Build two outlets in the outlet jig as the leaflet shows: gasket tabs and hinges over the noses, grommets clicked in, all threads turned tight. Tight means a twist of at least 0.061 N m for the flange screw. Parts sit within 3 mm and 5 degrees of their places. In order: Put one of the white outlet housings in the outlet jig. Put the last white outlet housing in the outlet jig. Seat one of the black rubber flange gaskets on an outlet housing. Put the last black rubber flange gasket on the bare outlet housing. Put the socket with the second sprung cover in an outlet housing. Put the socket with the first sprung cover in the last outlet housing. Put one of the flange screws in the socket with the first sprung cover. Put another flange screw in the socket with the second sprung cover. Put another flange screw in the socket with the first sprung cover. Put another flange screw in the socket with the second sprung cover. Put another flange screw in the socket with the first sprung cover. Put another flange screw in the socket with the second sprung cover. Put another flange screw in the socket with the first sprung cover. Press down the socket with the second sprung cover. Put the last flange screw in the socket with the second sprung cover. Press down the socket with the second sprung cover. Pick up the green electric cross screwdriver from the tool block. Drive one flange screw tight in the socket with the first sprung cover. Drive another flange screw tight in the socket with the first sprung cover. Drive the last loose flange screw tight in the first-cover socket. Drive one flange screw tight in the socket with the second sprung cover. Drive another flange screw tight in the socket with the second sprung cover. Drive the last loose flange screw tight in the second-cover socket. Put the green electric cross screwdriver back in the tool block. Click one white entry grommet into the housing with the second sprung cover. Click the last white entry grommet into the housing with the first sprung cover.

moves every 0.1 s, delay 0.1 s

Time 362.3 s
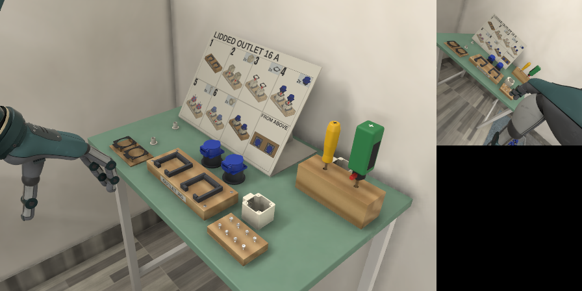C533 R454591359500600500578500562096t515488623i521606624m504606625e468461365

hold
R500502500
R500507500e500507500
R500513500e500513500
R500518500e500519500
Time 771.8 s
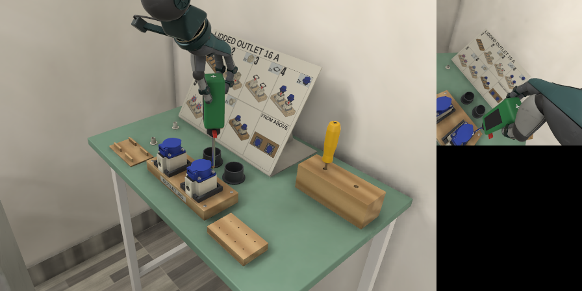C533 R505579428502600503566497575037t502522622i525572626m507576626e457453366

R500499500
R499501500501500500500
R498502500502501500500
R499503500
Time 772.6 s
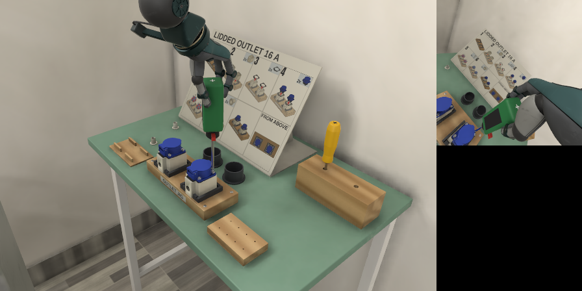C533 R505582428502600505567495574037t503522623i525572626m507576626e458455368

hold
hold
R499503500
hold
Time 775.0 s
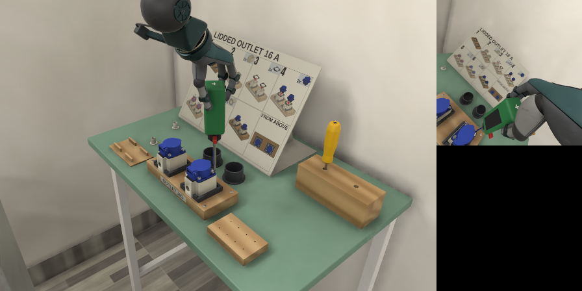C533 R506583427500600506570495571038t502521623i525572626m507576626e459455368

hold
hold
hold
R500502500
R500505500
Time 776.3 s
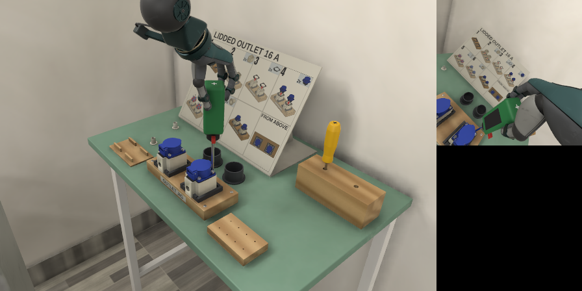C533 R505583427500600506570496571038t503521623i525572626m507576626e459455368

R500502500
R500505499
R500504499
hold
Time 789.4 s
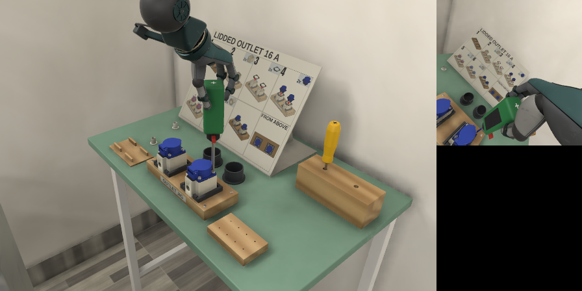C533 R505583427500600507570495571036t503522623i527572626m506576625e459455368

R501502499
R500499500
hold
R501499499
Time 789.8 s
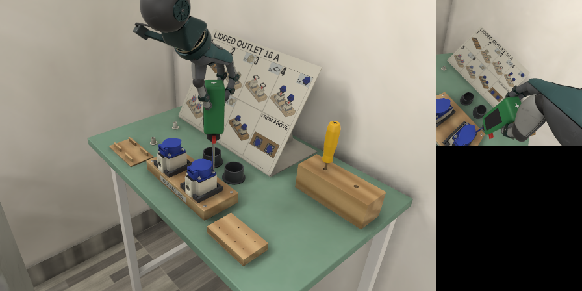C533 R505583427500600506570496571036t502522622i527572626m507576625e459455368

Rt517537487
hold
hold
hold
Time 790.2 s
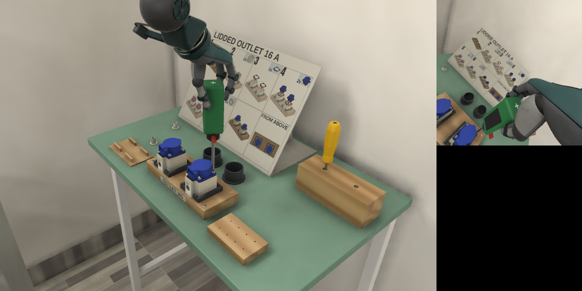C533 R505583427500600506570496571036t503522623i527572626m507576625e459455368

R502499499
R503499498
hold
hold
hold
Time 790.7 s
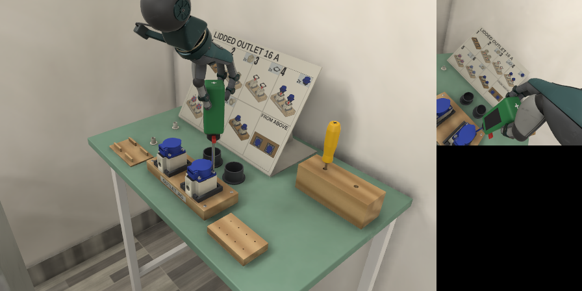C533 R506582427500600506570496571037t504522623i527572626m507576625e459455368

R502503499
R502506498
R501506498500501500500
R501505498
R501502499
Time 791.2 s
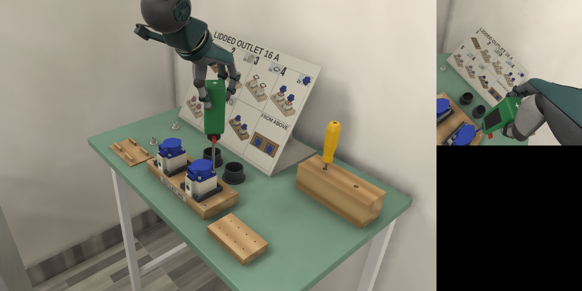C533 R506583427500600507570495571036t504522623i527572626m507576625e459455368

R500499499
R500499499
hold
hold
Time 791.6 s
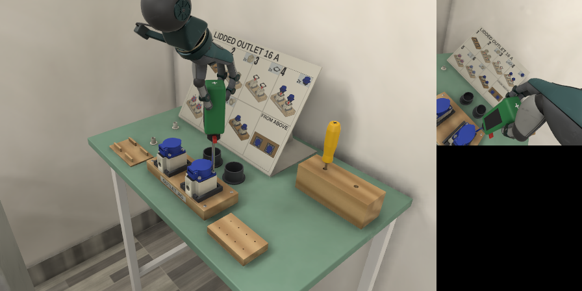C533 R506583427500600506570496571036t502523622i527572626m507576625e459455368

hold
Rt517538487i494478493
hold
R502501499
R502504499
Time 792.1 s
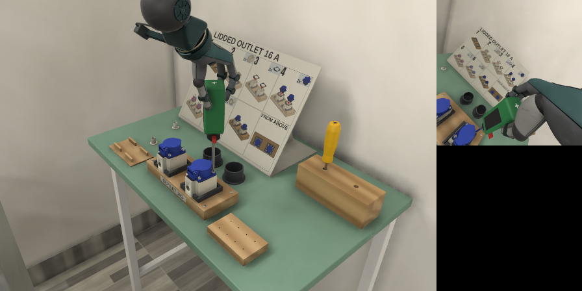C533 R506583427500600506570496571036t503522623i527572626m506575625e459455368

R501506498
hold
R501503498
R501500499
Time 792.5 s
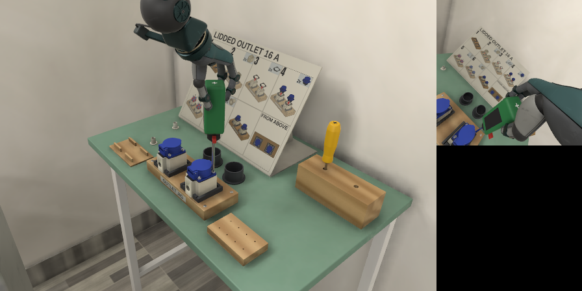C533 R506583427500600507570495571036t503522623i527572626m506575625e459455368

R501499499
hold
hold
Rt520538487
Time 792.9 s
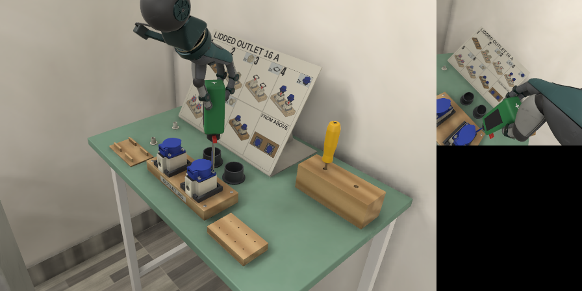C533 R505583427500600506570496571036t502523622i527572626m507575625e459455368

hold
hold
hold
R502503499
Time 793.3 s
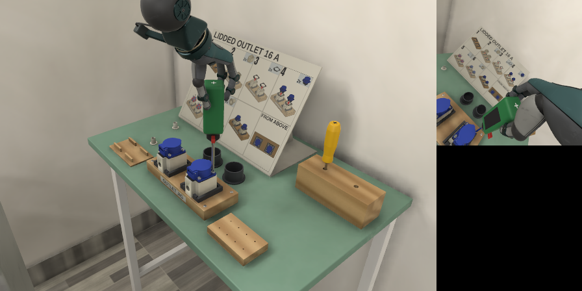C533 R505582427500600506570496571037t506522623i527572626m506575625e459455368

R502505499
R501505498
Rt515538486m499483494
R501502499
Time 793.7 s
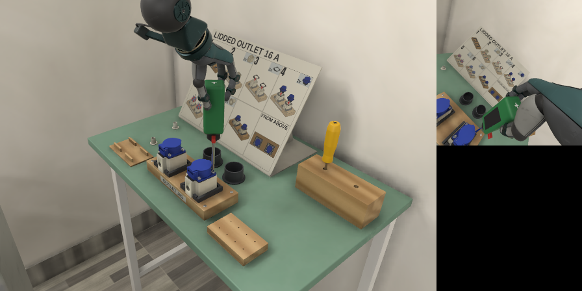C533 R506583427500600507570495571037t506522623i527572626m506575625e459455368

R501499499
R501499499
hold
hold
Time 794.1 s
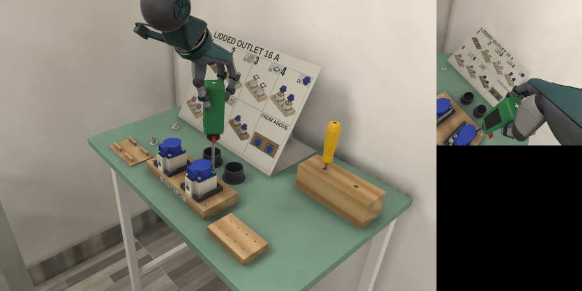C533 R505583427500600506570496571036t503523622i527572626m505575625e459455368

hold
R503499498
hold
Rt513538486i495477493m501484494
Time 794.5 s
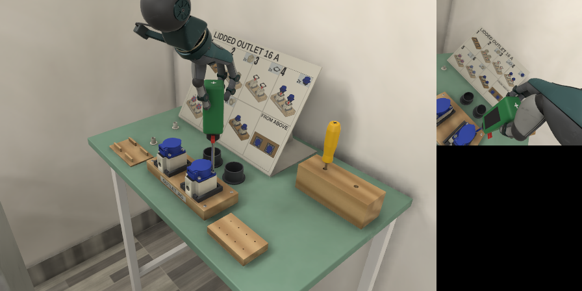C533 R506582427500600506570496571036t506522623i526573626m505574625e459455368

R501501499
R501504499
R501506499
hold
R501503499t512538487
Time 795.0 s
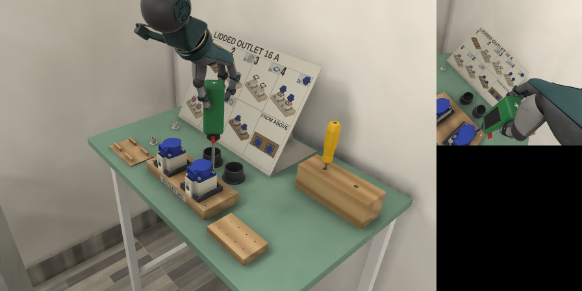C533 R506583427500600507570495571036t506522623i527572626m506574625e459455368

R501500499
R501499499
hold
hold
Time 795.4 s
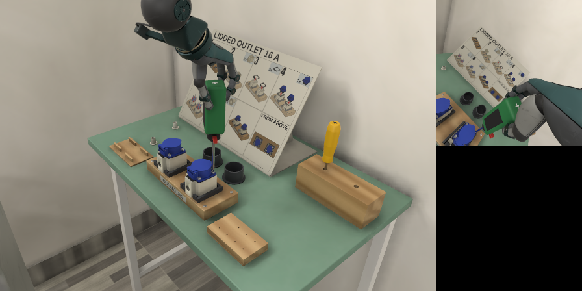C533 R506583427500600506570496571035t500523622i527571625m506575625e459455368

Rt522536488m499482494
R503498496500502500500
hold
hold
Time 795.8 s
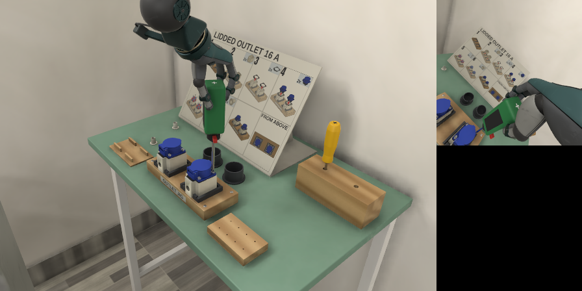C533 R505583427500600507570495571035t501523622i527571626m506575625e459455368

hold
R498499502498496497500t519537487i494477493m500483494
R495499505496492495500
R495499504497493496500
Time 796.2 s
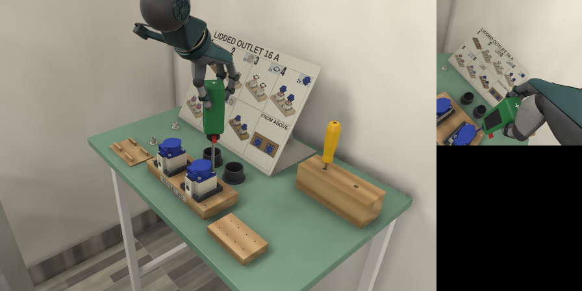C533 R505582428501600505568495573035t503523622i527572626m506575625e459455368

R497499502498497498500
R499499501499499499500
R499499501500499498500
R500498500
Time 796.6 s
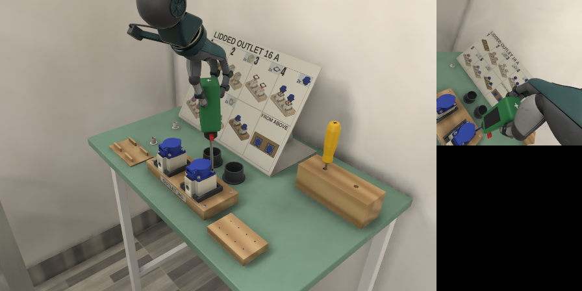C533 R503582429504600502562496579036t506522623i527572626m506574625e458455368

R501497499
R503496498501503500500t513538486i494476492m500484495
R505495497502505501500
R504495497
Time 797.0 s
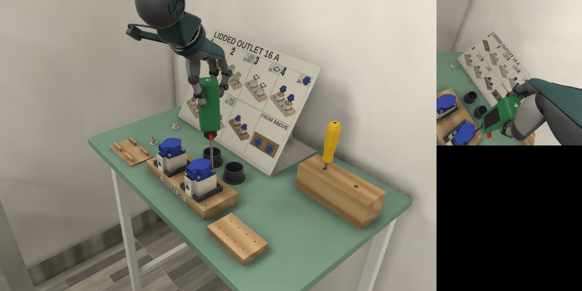C533 R503582429505600502562495579036t506522623i527572626m506574625e457454368

hold
hold
R500501499499499499500
R498504501499497498500
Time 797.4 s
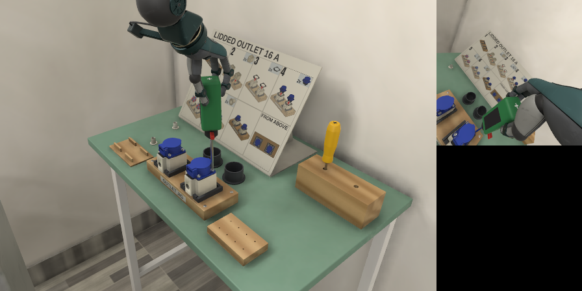C533 R503581429504600503563495577036t505522623i526573626m505575625e457454368

R498503501499497498500
R499500500499498498500
R499499500499499498500
R499499500499499499500t512538486m501484494
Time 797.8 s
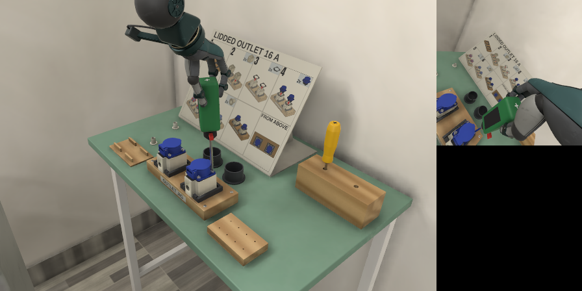C533 R502582429506600501559495581036t506522623i526573626m505574625e457455369

R499498500
R500497500
R503496498501503500500
R504495497502504501500
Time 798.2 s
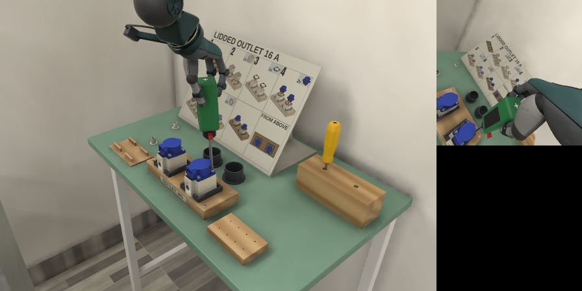C533 R502582430506600500558496582036t506522623i526573626m505574625e457454369

R503496498
R502497498t512537486
hold
hold
R505502496502505502500t509529492i496482495m501488496
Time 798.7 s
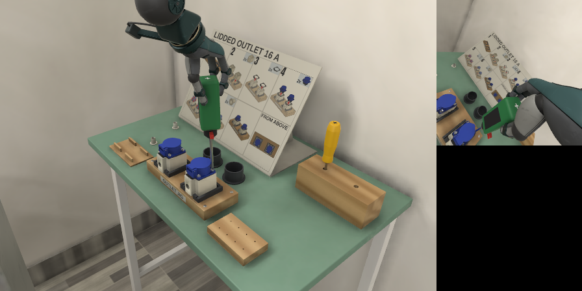C533 R503581429505600502560495580036t505522623i526573626m505574625e457454368

R508505493504509504500t503510499i499494499m500496499
R506504494503507503500t501499500i500501500m500501500
Rt502497500i500504500m500503500
R502500498t503497500i499504500m500503500
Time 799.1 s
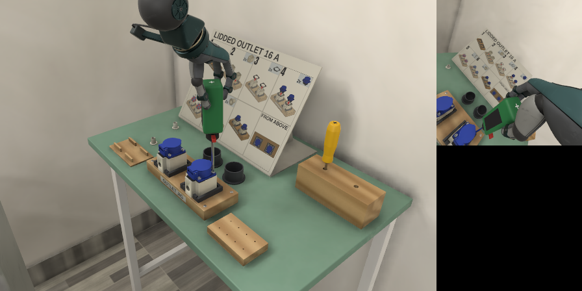C533 R504582428502600505567495574038t502521623i527573626m505576625e458455368

hold
Rm500499500
Rt503499501m500496500
Rt512504501i497495499m501498499
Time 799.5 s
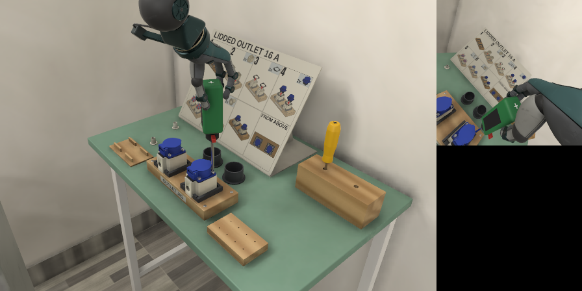C533 R505583428502600505567495574044t503518622i526577626m505578625e459455368

Rt512510501i497492499m501497499
Rt510514499i497491499m501497499
Rt508513499
Rt508511499
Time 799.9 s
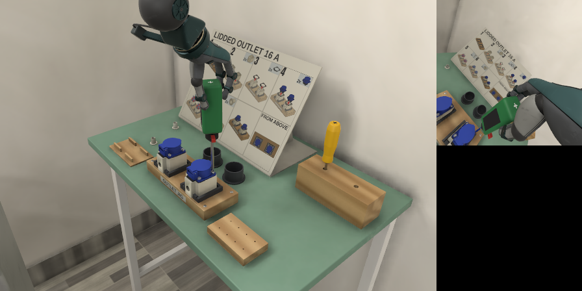C533 R505582428502600505567495574042t506519623i526577626m506574624e458455368

Rt507510499
Ri498491498m500499500
hold
Rt506510499
Ri498492499
hold
R501500499500500499500
R497500502498495497500t505509499i498491499
R493500506496491496500
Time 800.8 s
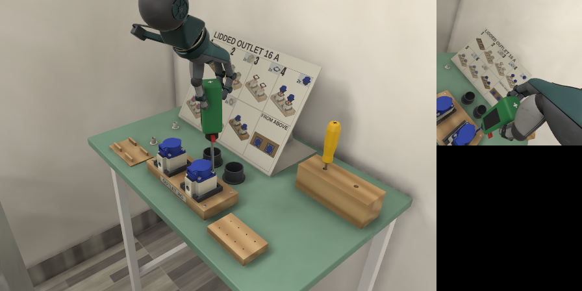C533 R505583428502600505566495575041t506520623i526577626m506574625e458455368

R493500505497492496500
R496500503498495498500
R498499501499497499500
R498499501
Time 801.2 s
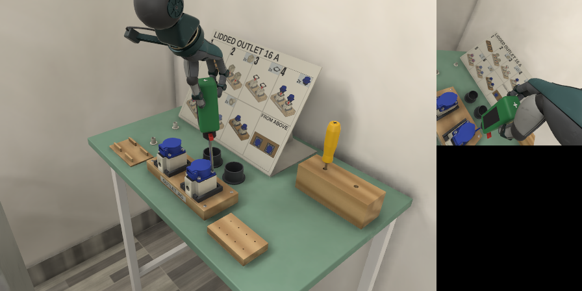C533 R502582429507600500557496582041t508520623i526577626m506574625e457455369

R498498501500499500500
R499497500500500500500
R502496499501502501500
R504496498502504501500
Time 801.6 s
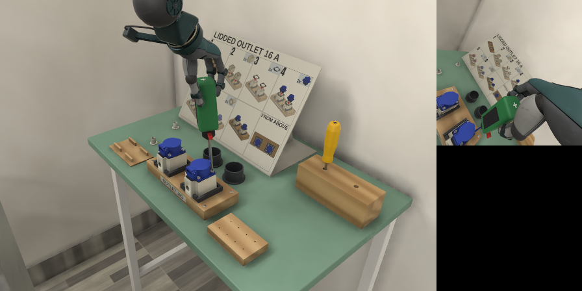C533 R502582430508600500556496583041t508520624i526577626m506574625e457454369

hold
hold
R500498500500500500500
hold
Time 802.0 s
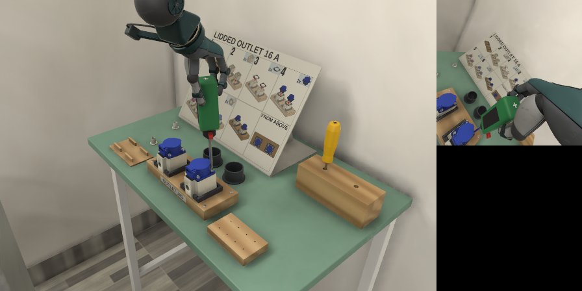C533 R503581429506600501559495581041t508520624i526577626m506574625e457454368

R501499499501501501500t501507499i499494499m501500500
R505501496503506503500t500502500i500498500m501500500
R508504493504510504500t500499500i500501500m500501500
R506503495503507503500
hold
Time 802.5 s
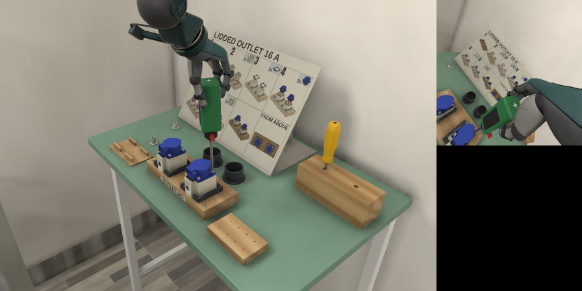C533 R504582428503600504565495576042t506519623i527578626m507575625e458455368

Ri499500500
Rt503500500
hold
Rt504500501i499499500
Rt510499501i497497499m500496500
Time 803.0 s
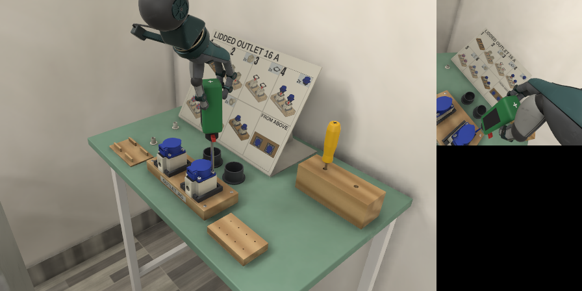C533 R505582428502600505567495574044t506518623i526580626m506575625e458455368

hold
Rm500496501
Ri499499500m500496501
Rt501500500m500496500
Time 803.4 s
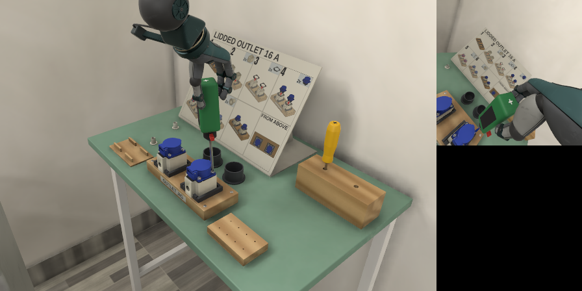C533 R505582428502600505567495574043t514517624i524578625m506571625e459455368

Rm500495500
Rm500495500
Rm500495500
Rm500499500
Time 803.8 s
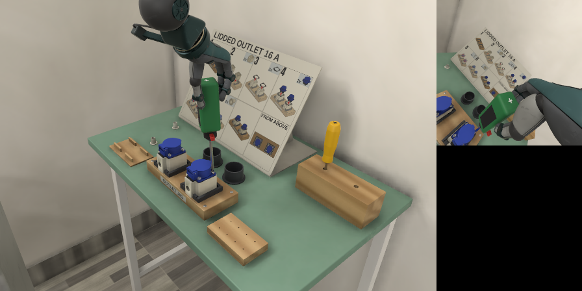C533 R505582428502600505567495574040t515517624i523578625m506566626e459455368

Rt501505500i500498500m500499499
hold
Ri500498500m500498499
Ri500497500m500497499
Rt500503500m500496499
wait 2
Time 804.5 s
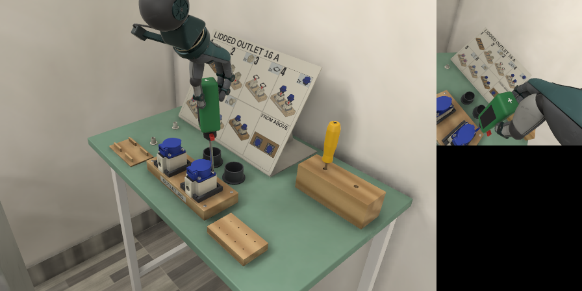C533 R505582428502600505567495574037t515519624i524576626m507565625e459455368

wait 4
R499500500t501505499i500497499
hold
hold
Ri500498500
Rt501505500m500497500
R496500502498496498500
R490500507496489495500i500497500
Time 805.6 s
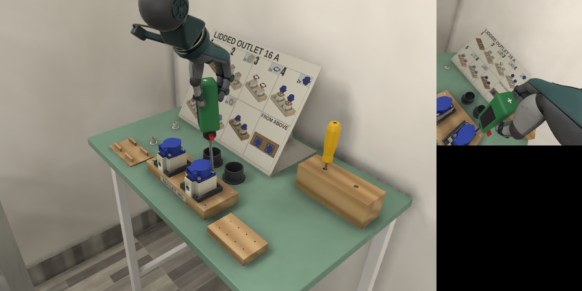C533 R505582428502600504566495575035t515520624i524576625m507564626e458455368

R488501508495487494500m499497499
R492501506496492496500
R496501503498496499500t502505500i500496500m500496499
R497500501499498499500t501504499m500496499
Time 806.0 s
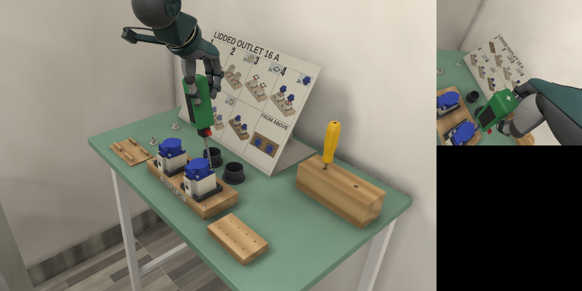C533 R501582430509600500554496584030t515523624i524573625m506563625e457455369

R498498501t501504499i500497499m500496499
Rt500502500i500497500m500498500
R501497500
R503496498501503501500t500501500
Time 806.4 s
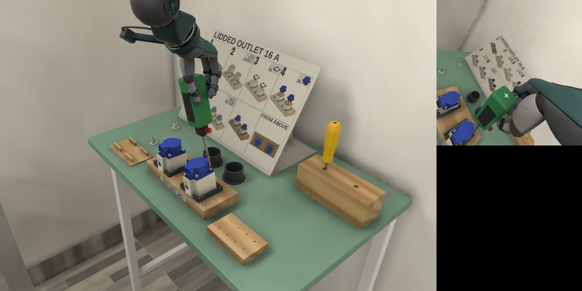C533 R501582430509600499553496585023t515527624i524571625m506558624e456454369

R503497498501504502500t500502500i500497500m500498500
hold
Rt500502500m500498500
Rt500503500i500497500m500498500
hold
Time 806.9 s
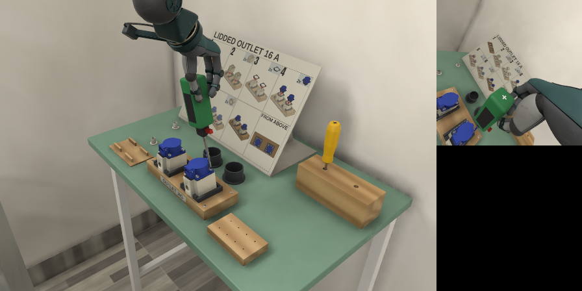C533 R501581430508600500556496583020t515528624i524570626m506556625e456454368

Rt500495501i500501500m500501500
Ri500501500m500501500
hold
Rt500495500
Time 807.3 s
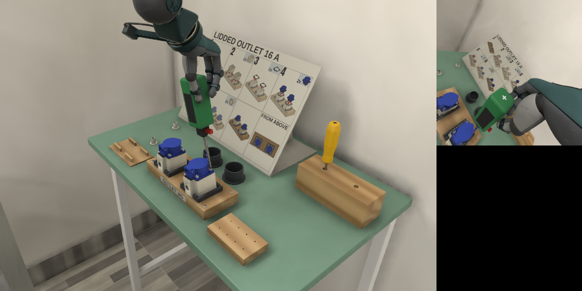C533 R501581430508600500556496583023t515525625i524570626m506556625e456454368

Rt499495500
Rt499495500
Rt499495500
Rt499495500
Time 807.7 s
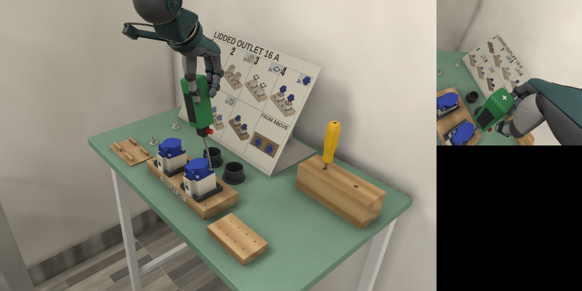C533 R502581430508600500556496583029t514520625i524570626m506556625e456454368

Rt499495500
Rt499495500
Rt499495500
Rt499495500
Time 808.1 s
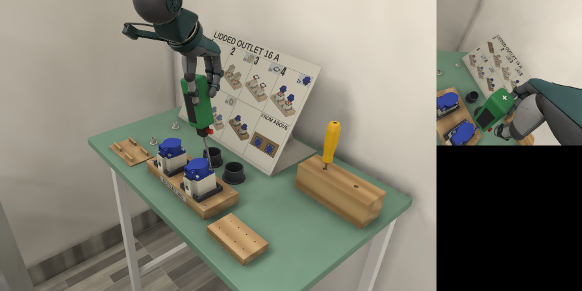C533 R502581430508600500556496583034t513514625i524570626m506556625e456454368

hold
Rt502494500
Rt502494500
hold
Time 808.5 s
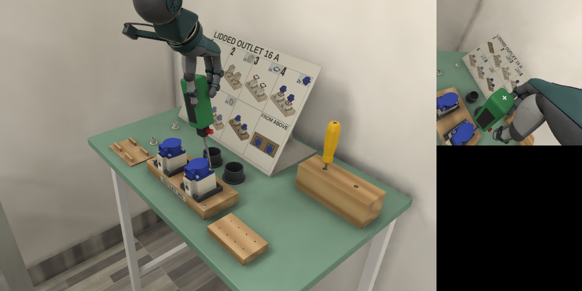C533 R502581430508600500556496583040t514508625i524570626m506556625e456454368

Rt502496500
Rt502496500
Rt502497500
Rt502498500
Rt502498500
Rt502499500
Rt502499500
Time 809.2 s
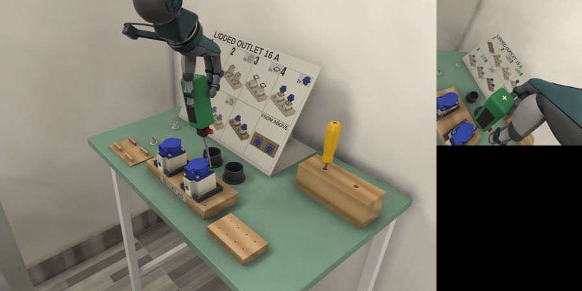C533 R502581430508600500556496583047t518501625i524570626m506556625e456454368

Rt502499500
hold
Rt502500500
hold
Rt502500500
hold
Rt502500500
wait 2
Rt501500500
Rt501500500
hold
Rt501500500
hold
Rt501500500
hold
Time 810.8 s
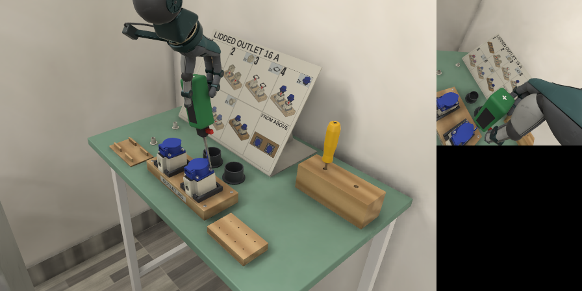C533 R502581430508600500556496583048t524500625i524570626m506556625e456454368

Rt501500500
hold
hold
Rt501500500
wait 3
Rt501500500
hold
hold
R499500500501501501500
R499500500502503502500t501500500
R499500500502505503500
